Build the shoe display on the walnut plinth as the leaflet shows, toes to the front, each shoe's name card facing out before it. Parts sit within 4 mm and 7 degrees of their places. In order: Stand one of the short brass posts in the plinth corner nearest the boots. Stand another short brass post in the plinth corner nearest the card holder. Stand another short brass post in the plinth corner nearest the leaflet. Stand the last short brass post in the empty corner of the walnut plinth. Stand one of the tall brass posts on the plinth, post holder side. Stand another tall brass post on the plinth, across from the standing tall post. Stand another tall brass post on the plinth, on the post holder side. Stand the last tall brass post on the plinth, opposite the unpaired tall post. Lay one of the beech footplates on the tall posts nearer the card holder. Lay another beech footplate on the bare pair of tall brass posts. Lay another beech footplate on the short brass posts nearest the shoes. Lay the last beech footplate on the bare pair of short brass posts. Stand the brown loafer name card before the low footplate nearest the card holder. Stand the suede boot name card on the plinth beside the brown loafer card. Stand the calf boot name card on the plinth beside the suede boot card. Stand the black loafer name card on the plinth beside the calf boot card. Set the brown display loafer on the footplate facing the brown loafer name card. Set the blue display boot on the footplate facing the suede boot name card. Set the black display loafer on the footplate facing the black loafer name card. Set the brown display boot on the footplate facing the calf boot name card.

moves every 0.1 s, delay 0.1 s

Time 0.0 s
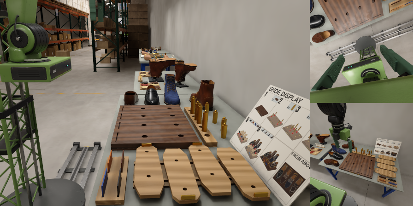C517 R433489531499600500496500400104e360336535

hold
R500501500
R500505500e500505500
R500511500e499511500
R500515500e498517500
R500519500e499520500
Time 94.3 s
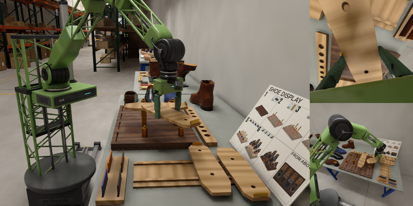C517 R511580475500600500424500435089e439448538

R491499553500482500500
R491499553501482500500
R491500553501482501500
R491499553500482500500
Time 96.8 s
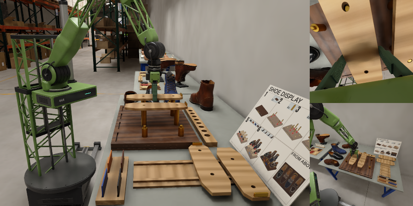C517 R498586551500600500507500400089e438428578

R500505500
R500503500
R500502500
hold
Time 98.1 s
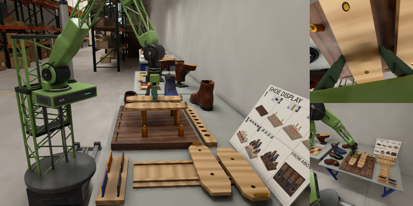C517 R498588551501600501507501400096e438428577

R501481498500499500500
R503482494500497500500
R507489483500493500500
R511496470500489500500
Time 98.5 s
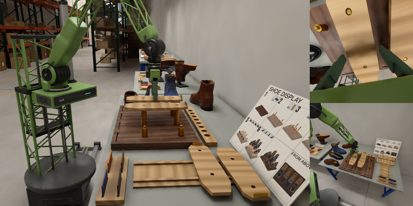C517 R499580550501600500510500401096e435426577

R516500459500485500500
R519500453500482500500
R520500450500481500500
R519501449499481500500
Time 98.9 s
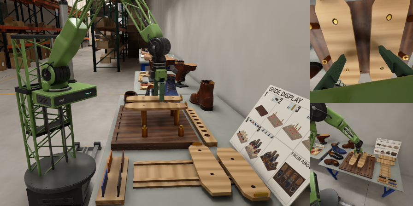C517 R506580532500600501533501406096e438432566

R519500449499481500500
R520500449499481500500
R521500449499481500500
R520501450499481500500
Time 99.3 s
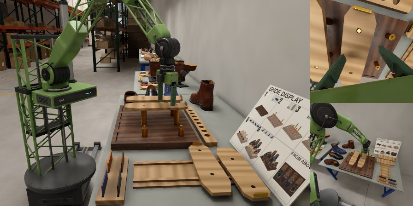C517 R516580507500600501562501421096e443441554

R520501450500481499500
R520500449500481499500
R520500449499481500500
R520501450499481500500
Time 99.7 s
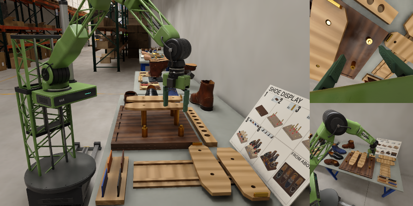C517 R525580485499600501582501442096e447453542

R520501450500481499500
R520500449500481499500
R520500449499481499500
R520501450499480500500
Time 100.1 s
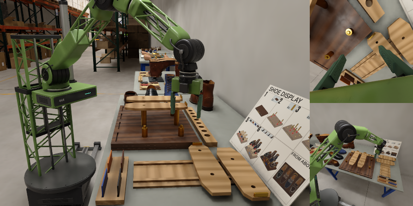C517 R533580466500600501593501464096e452469529

R520505450499481500500
R520512451499482499500
R518523455499483499500
R516533460500485500500
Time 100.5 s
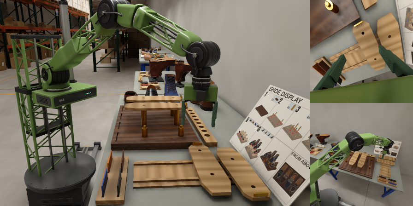C517 R541583445500600500600500492096e458492516

R513542471500489500500
R509544481499493499500
R504533491499496499500
R501522497
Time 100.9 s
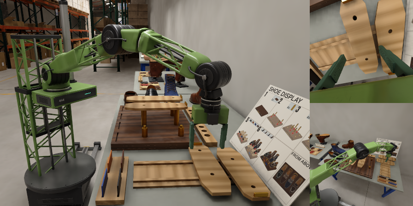C517 R546599433500600500600500507096e462512509

R500509500
hold
hold
hold
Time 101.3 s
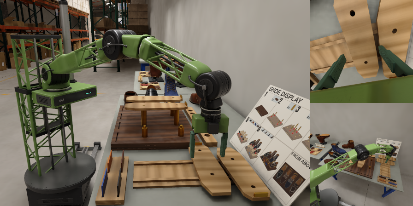C517 R546603433500600500600500508096e463513509

R500507500
R501513499
R501517499
R500517500
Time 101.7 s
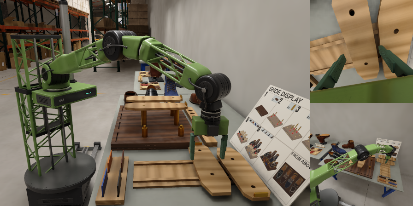C517 R546607433500600500600500508096e463516508

R499515500
R500513500
R500510500
R500508500
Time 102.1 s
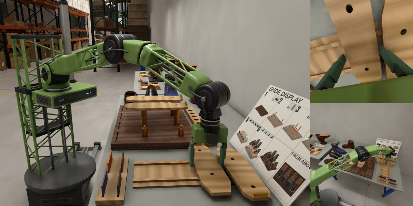C517 R546613433500600500600500508096e464518508

R500504500
hold
hold
R500500500500500500482
hold
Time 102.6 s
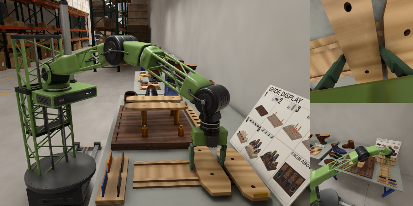C517 R546615433500600500600500508096e464519508

hold
hold
hold
hold
